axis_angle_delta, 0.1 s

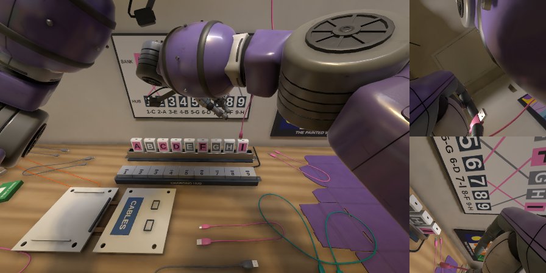R 604 -62 267, -19 -73 -65, 96 -29 4, 13, tips 15 27 124, 15 67 125, 6 43 75, -10 40 66. L 540 -92 530, 79 -61 -5, 61 79 0, 4, tips 17 -34 107, 18 -60 107, 6 -45 63, -10 -43 56. Base. Head 0 33. Camera 199 0 441, 84 0 -54, 0 -100 0

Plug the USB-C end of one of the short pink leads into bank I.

right position: 0.2 -1.3 -1.9; rotation: -0.23 -0.60 -0.76 3.0; gripper: 1.2; thumb: 0.0 0.0 0.0; index: 0.0 -0.2 0.0; middle: 0.0 0.0 -0.1; ring: 0.0 0.0 -0.1
left position: 0.0 0.0 0.0; gripper: 0.0; thumb: 0.0 -0.5 -0.2; index: 0.0 0.4 -0.2; middle: 0.0 0.0 0.0; ring: 0.0 0.1 0.0
base: 0.0 0.0 0.0
